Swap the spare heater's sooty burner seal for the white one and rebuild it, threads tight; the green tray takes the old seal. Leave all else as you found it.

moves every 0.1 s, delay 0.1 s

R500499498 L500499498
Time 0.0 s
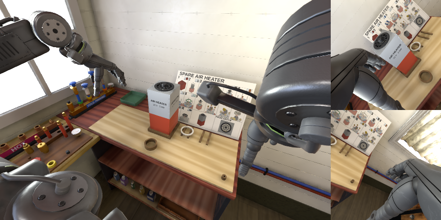C536 R539552292500600500567500574081t513490603i518589604m503590605r489590602l476588586e569488216 L455554357500600500433500426081t513510603i518411604m503411605r489410602l476412586e393533286 E542536

E490504
E465514
E432528
E400541
E382548
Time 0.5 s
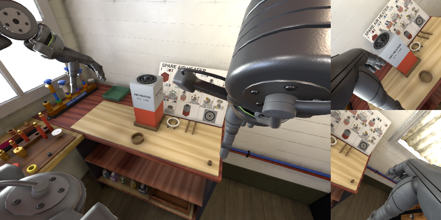C540 R528551298500600500554500584081t513490603i518589604m503590605r489590602l476588586e570487229 L435553348500600500446500416081t513510603i518411604m503411605r489410602l476412586e385532268 E532539

E380549
R501500499 E398542
E430528
hold
hold
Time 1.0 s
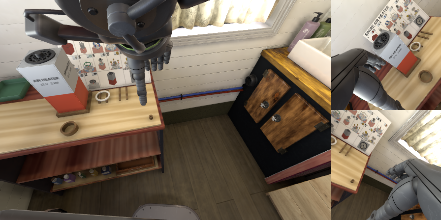C552 R489547305500600500503500600081t513490603i518589604m503590605r489590602l476588586e561483268 L383548301500600500496500400081t513510603i518411604m503411605r489410602l476412586e382528207 E502552

hold
hold
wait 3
R501496499 L501496499
R501490499e499491500 L501489499e500491500
R501480499e499482500 L501480499e500482501
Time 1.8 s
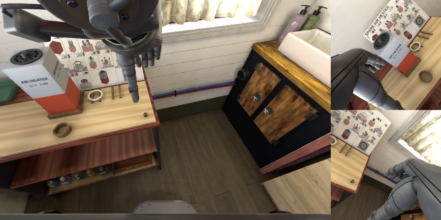C553 R487546305500600500500500600081t513490603i518589604m503590605r489590602l476588586e560482270 L381548297500600500500500400081t513510603i518411604m503411605r489410602l476412586e382527204 E500553

R501471499e500474499 L501471499e500474501
R501468498e500472499 L501468499e499472501
R501469498e500472500 L502468499e500472501
R501471499e500472500 L502471499e500473500
R501473499e499472500 L501472499e500473500
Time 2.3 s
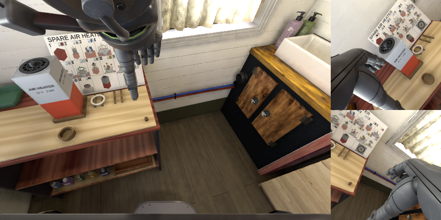C553 R487545305500600500500500600081t513490603i518589604m503590605r489590602l476588586e560483269 L381547297500600500500500400081t513510603i518411604m503411605r489410602l476412586e382528204 E500553

R502473499e499472500 L501473499e500473500
R502477499e498472501 L501477499e500473498
R502485499e498479501 L501484499e500480498
hold
hold
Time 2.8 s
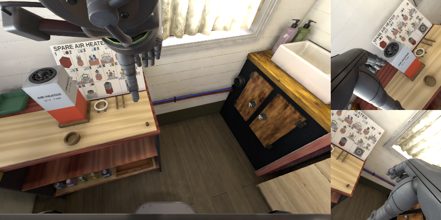C553 R487547305500600500500500600081t513490603i518589604m503590605r489590602l476588586e560483270 L381548297500600500500500400081t513510603i518411604m503411605r489410602l476412586e382528204 E500553

hold
hold
B500501501
B502507504
B505516508
R498499499 B508526513
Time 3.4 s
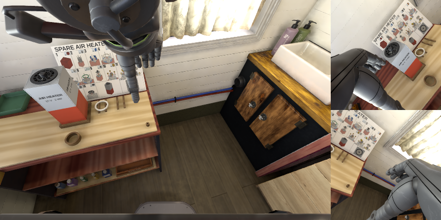C553 R487547305500600500500500600081t513490603i518589604m503590605r489590602l476588586e559482270 L381548297500600500500500400081t513510603i518411604m503411605r489410602l476412586e381527204 E500553

B510535518
B512543523
B514550526
B515554528
B516557530
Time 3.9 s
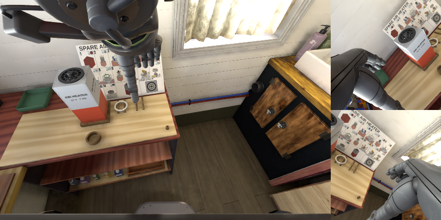C553 R486547305500600500500500600081t513490603i518589604m503590605r489590602l476588586e559482269 L381548297500600500500500400081t513510603i518411604m503411605r489410602l476412586e382527204 E500553

B516558531
L502499498 B516558530
B515556529
R502499498 B514552527
B513547525
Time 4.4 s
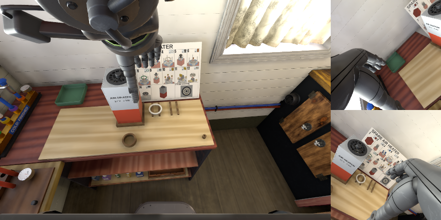C553 R487547305500600500500500600081t513490603i518589604m503590605r489590602l476588586e560482269 L381549297500600500500500400081t513510603i518411604m503411605r489410602l476412586e383527203 E500553

B511540521
B509532517
B507523512
B504513507
hold
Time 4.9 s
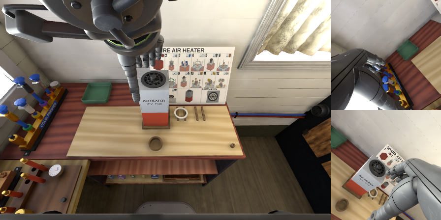C553 R487547305500600500500500600081t513490603i518589604m503590605r489590602l476588586e562482269 L382549297500600500500500400081t513510603i518411604m503411605r489410602l476412586e384527203 E500553

hold
hold
hold
hold
hold
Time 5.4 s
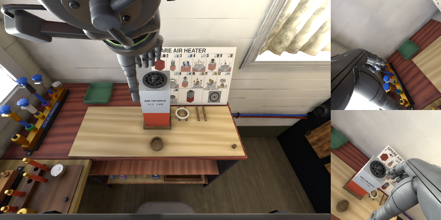C553 R487547305500600500500500600081t513490603i518589604m503590605r489590602l476588586e559482270 L381548297500600500500500400081t513510603i518411604m503411605r489410602l476412586e382527204 E500553

hold
hold
hold
hold
hold
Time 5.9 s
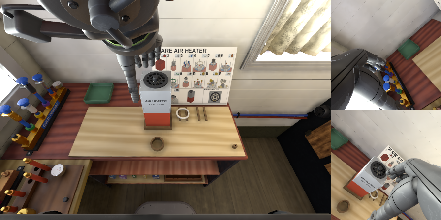C553 R487547305500600500500500600081t513490603i518589604m503590605r489590602l476588586e560482270 L381548297500600500500500400081t513510603i518411604m503411605r489410602l476412586e382527204 E500553

hold
hold
hold
R501500497499501502500
R497502494494503507500
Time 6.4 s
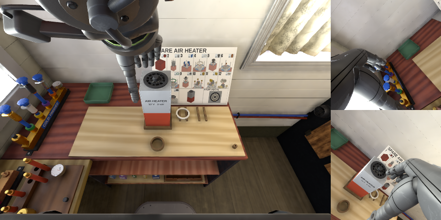C553 R487547305500600500500500600081t513490603i518589604m503590605r489590602l476588586e560482269 L381548297500600500500500400081t513510603i518411604m503411605r489410602l476412586e383527203 E500553

R491505488487508516500e508504507
R484506481477515527500e514507511
R477503474467523537500e521511515
R471494469456532546500e528516520
R466480469444542553500e534522523
